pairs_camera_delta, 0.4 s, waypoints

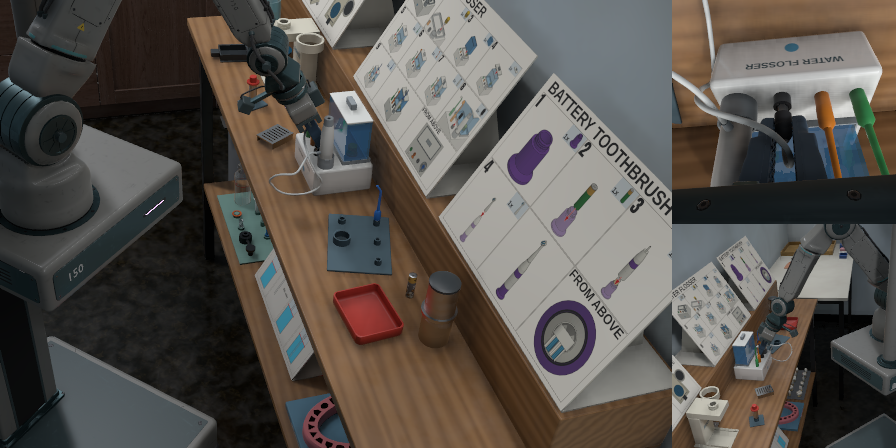R -33 -165 1656, 39 62 69, -30 -62 72, 13. Base. Camera 1811, 8 -77 -63

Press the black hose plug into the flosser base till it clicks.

position x=+0 y=+4 z=+4 grip=-13 | base forward=+0 left=+0 turn_left=+0.0
